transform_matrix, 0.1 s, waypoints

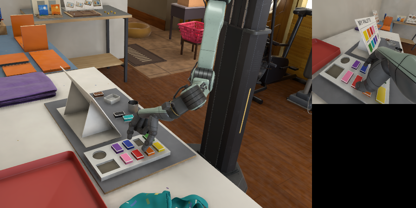R 614 293 71, 48 10 -87, 20 -98 0, 43, tips 19 14 149, 19 98 150, 8 53 89, -14 48 79. Base. Camera 1016 1057 689, -46 -75 -47, -87 49 6
matrix: 0.856 0.200 0.477 0.614 0.174 -0.980 0.098 0.293 0.487 -0.001 -0.873 0.071; gripper: 0.043; thumb: 0.019 0.014 0.149; index: 0.019 0.098 0.150; middle: 0.008 0.053 0.089; ring: -0.014 0.048 0.079
base: 0.000 0.000 0.000

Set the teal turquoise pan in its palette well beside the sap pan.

matrix: 0.763 0.456 0.458 0.597 0.391 -0.890 0.234 0.239 0.514 0.001 -0.858 0.077; thumb: 0.019 0.013 0.149; index: 0.019 0.099 0.150
